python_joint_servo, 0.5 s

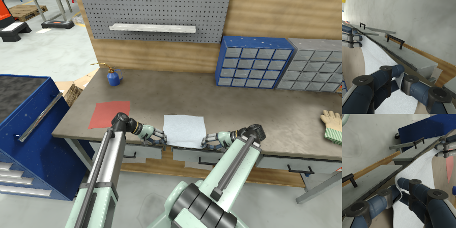R joints 80 78 11 45 -101 -109, 275 -479 841, 63 44 -65, 59 28 76, 0, tips 0 -7 147, 12 6 148, -12 5 148. L joints -36 82 192 50 -86 -92, 420 -336 840, -48 -60 -64, 32 56 -76, 0, tips 0 4 145, 12 0 146, -12 -1 146. Torso joints 578. Camera 21 -53 1549, 53 -44 -72, -64 -77 0
right.servo_j([1.397, 1.364, 0.011, 0.780, -1.755, -1.905])
right.gripper.move(0.000)
right.move_thumb(0.000, -0.007, 0.147)
right.move_index(0.012, 0.006, 0.148)
right.move_middle(-0.012, 0.005, 0.148)
left.servo_j([-0.636, 1.424, 0.192, 0.873, -1.507, -1.605])
left.gripper.move(0.000)
left.move_thumb(0.000, 0.004, 0.145)
left.move_index(0.012, 0.000, 0.146)
left.move_middle(-0.012, -0.001, 0.146)
torso.move(0.578)

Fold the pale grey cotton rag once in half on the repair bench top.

right.servo_j([1.400, 1.379, 0.010, 0.787, -1.771, -1.869])
right.move_thumb(0.000, 0.025, 0.125)
right.move_index(0.012, -0.021, 0.133)
right.move_middle(-0.012, -0.023, 0.132)
left.servo_j([-0.635, 1.437, 0.189, 0.873, -1.511, -1.564])
left.move_thumb(0.000, -0.024, 0.126)
left.move_index(0.012, 0.022, 0.132)
left.move_middle(-0.012, 0.021, 0.133)
